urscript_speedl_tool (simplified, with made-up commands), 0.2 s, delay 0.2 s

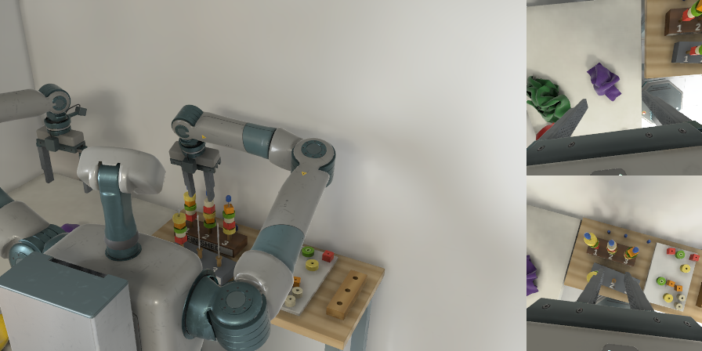R -168 865 1441, 6 97 26, 94 4 -35, 48. L -556 860 1491, 0 100 0, 92 0 -40, 128. Base. Camera 1090, 0 49 87, 100 -1 0

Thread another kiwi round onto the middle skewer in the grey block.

right: speedl(in_tool([0.019, 0.218, 0.096, 0.16, 0.16, -0.43]), a=5)
right: rq_move(160)
left: speedl(in_tool([0.000, 0.000, 0.000, 0.00, 0.00, 0.00]), a=5)
left: rq_move(0)
set_base([0.000, 0.000, 0.00])
